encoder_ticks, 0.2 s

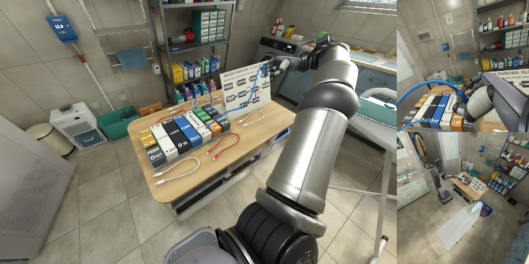R joints 142 46 -51 36 -107 103 153, 445 -497 1149, 14 86 -48, 99 -15 1, 3, tips 14 27 90, 15 47 92, 5 38 53, -8 36 47. Torso joints 703. Base. Head -28 48. Camera 120 -41 1374, 59 -32 -74, -47 -88 0
3669,2570,1467,2457,831,3214,3793,3,14,27,90,15,47,92,5,38,53,-8,36,47,703,0,0,2048,1726,2593

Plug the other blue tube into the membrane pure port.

3715,2534,1489,2480,879,3215,3925,0,17,44,81,19,31,81,5,38,53,-8,36,47,703,0,0,2048,1727,2593
